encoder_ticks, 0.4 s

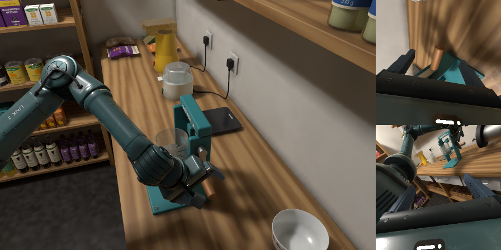R joints 14 41 -2 137 -61 64 -20, 291 -82 1139, -4 100 -7, 96 2 -29, 110. L joints -29 125 16 99 -102 70 -9, 487 528 1073, 26 56 -78, -57 -57 -60, 100. Torso joints 403. Camera 679 97 1625, -38 71 -60, 88 47 -1
2204,2514,2021,3612,1349,2781,1816,110,1719,3474,2229,3170,892,2843,1947,100,403

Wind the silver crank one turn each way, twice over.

2204,2514,2021,3612,1349,2781,1816,110,1630,3458,2223,3095,861,2759,1937,46,403
